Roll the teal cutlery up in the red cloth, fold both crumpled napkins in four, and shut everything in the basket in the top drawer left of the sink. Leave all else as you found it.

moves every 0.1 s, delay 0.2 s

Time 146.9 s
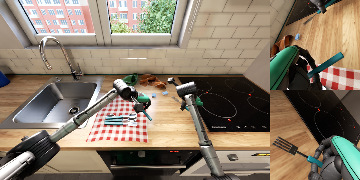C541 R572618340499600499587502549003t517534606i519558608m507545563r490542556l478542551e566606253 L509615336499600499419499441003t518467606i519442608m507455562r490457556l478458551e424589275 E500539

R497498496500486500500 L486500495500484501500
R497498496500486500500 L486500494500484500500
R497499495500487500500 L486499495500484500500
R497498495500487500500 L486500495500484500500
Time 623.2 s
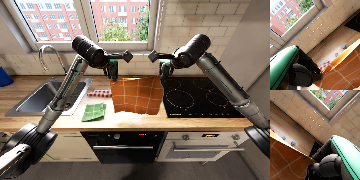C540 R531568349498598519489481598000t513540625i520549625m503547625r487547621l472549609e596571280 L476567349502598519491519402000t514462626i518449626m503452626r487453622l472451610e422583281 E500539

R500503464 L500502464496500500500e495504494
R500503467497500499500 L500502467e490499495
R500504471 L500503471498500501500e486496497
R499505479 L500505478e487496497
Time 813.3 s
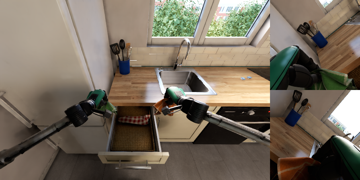C540 R543602350493587549486450586000t515532624i520547624m504546625r487547622l473549609e618568253 L458605349506586550490551414000t515464626i521450626m503450626r488453622l472451610e389582246 E500539

hold
hold
hold
hold
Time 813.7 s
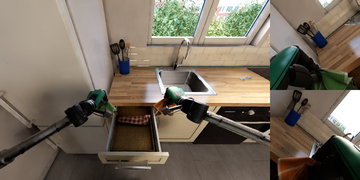C540 R543602350493587549487450586000t515532624i520547624m504546625r487547622l473549609e618568253 L458604349506586550490551414000t515464626i521450626m503450626r488453622l472451610e389582246 E500539

hold
hold
hold
hold
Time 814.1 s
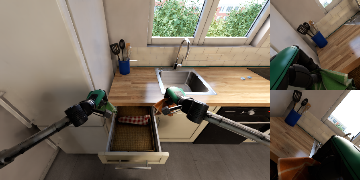C540 R543602350493587549487450586000t515532624i520547624m504546625r487547622l473549609e618568253 L458605349506586550490551414000t515464626i521450626m503450626r488453622l472451610e389582246 E500539

hold
hold
hold
hold
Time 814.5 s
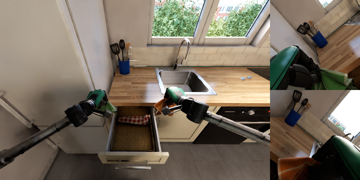C540 R543602350493587549487450586000t515532624i520547624m504546625r487547622l473549609e618568253 L458605349506586550490551414000t515464626i521450626m503450626r488453622l472451610e389582246 E500539

hold
R500502500e499506498 L500502500e502506498
R500508500e496520495 L500508500e507520494
R500517500e494535493 L500517500e512535491
R500525500e492544491 L500525500e514544489
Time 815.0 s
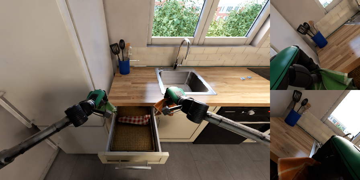C540 R543602350493587550486450586000t515532624i520547624m504546625r487547622l473549609e618569253 L458605349506586550490551414000t515464626i521450626m503450626r488453622l472451610e389582246 E500539

R500529500e491546491 L500529500e516545489
R500526500e492542492 L500526500e514540491
R500522500e492539493 L500522500e512537493
R500520500e491539494 L500520500e512536494
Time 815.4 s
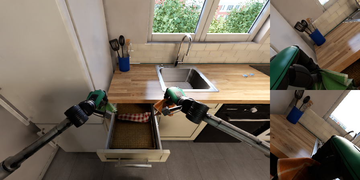C540 R543604349493587549486450586000t515532624i520547624m504546625r487547622l473549609e615577248 L458606348506586550490550414000t515464626i521450626m503450626r488453622l472451610e395589240 E500539

R500518500e490539494 L500518500e513536494
R500512500e490537495 L501512500e514533496
Re490526495 Le512522496
hold
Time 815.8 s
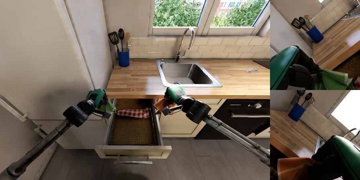C541 R543603347493587549486450586000t515532624i520547624m504546625r487547622l473549609e611583243 L458605346506586550490551414000t515464626i521450626m503450626r488453622l472451610e400594236 E500539

hold
hold
L500501499
hold
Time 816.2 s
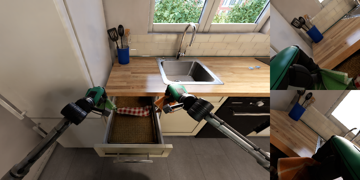C542 R543600347493587549486450586000t515532624i520547624m504546625r487547622l473549609e609586241 L458603346506586550490551414000t515464626i521450626m503450626r488453622l472451610e403597234 E500539

R500500500
hold
hold
hold
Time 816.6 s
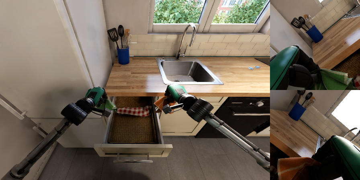C542 R543601347493587549486450586000t515532624i520547624m504546625r487547622l473549609e609586241 L458603345506586550490551414000t515464626i521450626m503450626r488453622l472451610e403597234 E500539

hold
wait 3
R497500499500498500500 L497499499500501500500
R493500498500495500500 L493498499500502500500
R487500496499492499500 L486497498499503500500
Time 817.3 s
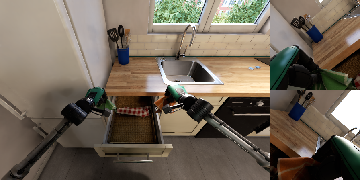C542 R543600347493587549486450586000t515532624i520547624m504546625r487547622l473549609e609586241 L458603345506586550490551414000t515464626i521450626m503450626r488453622l472451610e403597234 E500539

R483499495499489499500 L481496497499504500500
R479499494498486499500 L477494496499505500500
R478499494498485500500 L476494495499505500500
R477499493498484500500 L475494495499505500500
